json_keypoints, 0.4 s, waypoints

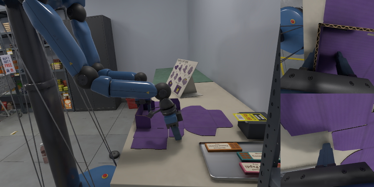R 587 -239 815, 26 -5 -96, 17 99 0, 0. L 443 56 814, 3 0 -100, 99 -16 3, 50. Base. Camera 460 -880 1222, -4 96 -28, 100 1 -9
{"right": {"points": [555.2, -233.0, 931.0, 584.8, -248.6, 815.3, 588.2, -228.9, 815.3]}, "left": {"points": [440.0, 56.0, 933.8, 478.2, 50.1, 814.9, 408.8, 61.5, 812.8]}, "base": [0.0, 0.0, 0.000]}

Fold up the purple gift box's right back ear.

{"right": {"points": [560.7, -217.6, 930.9, 589.9, -233.2, 815.1, 593.4, -213.1, 815.1]}, "left": {"points": [443.3, 56.1, 922.5, 477.9, 51.0, 802.5, 409.2, 62.4, 802.4]}, "base": [0.0, -0.1, -0.001]}
